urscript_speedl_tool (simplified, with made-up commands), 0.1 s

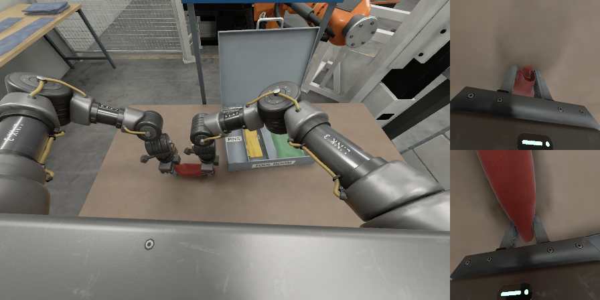R -71 662 303, -1 100 0, 3 0 100, 31. L -235 663 306, 1 100 0, 3 0 100, 34. Base. Head 2 58. Camera 1495, 0 85 53, 100 0 0

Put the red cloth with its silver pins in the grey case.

right: speedl(in_tool([0.000, 0.000, 0.000, 0.00, 0.00, 0.00]), a=5)
right: rq_move(197)
left: speedl(in_tool([0.000, 0.000, 0.000, 0.00, 0.00, 0.00]), a=5)
left: rq_move(192)
set_base([0.000, 0.000, 0.00])
set_head([0.00, 0.00])
